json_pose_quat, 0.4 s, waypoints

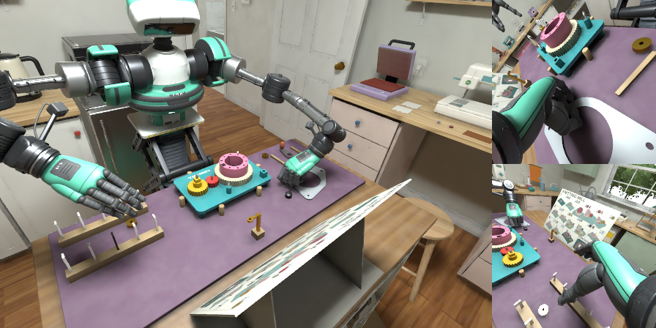R 524 -330 177, -1 46 -89, 88 42 21, 96, tips 15 -12 123, 21 104 125, 4 106 126, -13 106 122, -27 101 104. L 579 174 11, -1 0 -100, 31 95 0, 7, tips 17 -32 105, 18 -63 107, 6 -43 73, -10 -40 65, -21 -39 59. Base. Camera 1005 -380 558, -64 52 -57, 61 79 4
{"right": {"position": [0.524, -0.330, 0.177], "rotation": [0.126, -0.498, -0.834, -0.203], "gripper": 0.096, "thumb": [0.015, -0.012, 0.123], "index": [0.021, 0.104, 0.125], "middle": [0.004, 0.106, 0.126], "ring": [-0.013, 0.106, 0.122], "little": [-0.027, 0.101, 0.104]}, "left": {"position": [0.579, 0.174, 0.011], "rotation": [0.003, -0.155, -0.988, 0.000], "gripper": 0.007, "thumb": [0.017, -0.032, 0.105], "index": [0.018, -0.063, 0.107], "middle": [0.006, -0.043, 0.073], "ring": [-0.010, -0.040, 0.065], "little": [-0.021, -0.039, 0.059]}, "base": [0.000, 0.000, 0.000]}

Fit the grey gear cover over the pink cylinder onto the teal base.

{"right": {"position": [0.524, -0.329, 0.177], "thumb": [0.015, -0.012, 0.124], "index": [0.021, 0.105, 0.125], "middle": [0.004, 0.105, 0.126], "little": [-0.028, 0.104, 0.102]}, "left": {"gripper": 0.001, "thumb": [0.018, -0.035, 0.105], "index": [0.019, -0.060, 0.106], "middle": [0.006, -0.043, 0.069], "ring": [-0.010, -0.040, 0.062], "little": [-0.021, -0.040, 0.055]}}
